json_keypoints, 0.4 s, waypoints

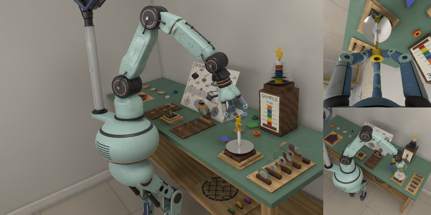R 108 -550 193, 7 -29 -95, 96 -22 14, 26, tips 0 -22 146, 17 10 146, -19 10 146. Base. Camera -850 -1127 742, 62 68 -39, 68 -71 -15
{"arm": {"points": [99.1, -515.2, 307.4, 85.6, -544.9, 189.6, 130.1, -555.2, 196.2], "thumb": [0.0, -21.8, 145.7], "index": [17.3, 10.2, 145.7], "middle": [-18.7, 10.3, 145.9]}, "base": [0.0, 0.0, 0.000]}

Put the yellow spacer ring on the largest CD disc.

{"arm": {"points": [96.5, -519.1, 302.2, 90.3, -551.0, 185.7, 120.7, -558.1, 190.2], "thumb": [0.0, -13.1, 142.5], "index": [4.7, 3.7, 139.1], "middle": [-5.7, 5.3, 139.9]}, "base": [0.1, -0.1, 0.000]}
